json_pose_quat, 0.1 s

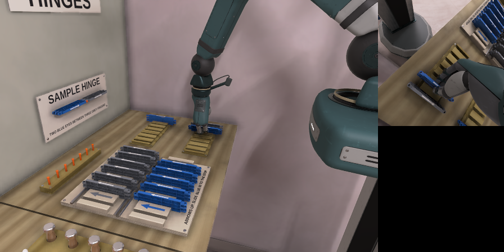R 474 -151 34, 8 -60 -80, -10 79 -60, 4, tips 15 37 125, 24 56 125, 7 56 126. Base. Camera 215 647 414, 34 -85 -41, -92 -39 4
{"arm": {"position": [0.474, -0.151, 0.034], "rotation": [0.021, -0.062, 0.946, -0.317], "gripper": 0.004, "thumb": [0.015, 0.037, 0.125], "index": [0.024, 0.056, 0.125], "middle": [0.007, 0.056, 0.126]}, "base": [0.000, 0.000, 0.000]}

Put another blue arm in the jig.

{"arm": {"position": [0.473, -0.148, 0.043], "gripper": 0.000, "thumb": [0.016, 0.044, 0.123], "index": [0.023, 0.054, 0.125], "middle": [0.007, 0.053, 0.125]}}
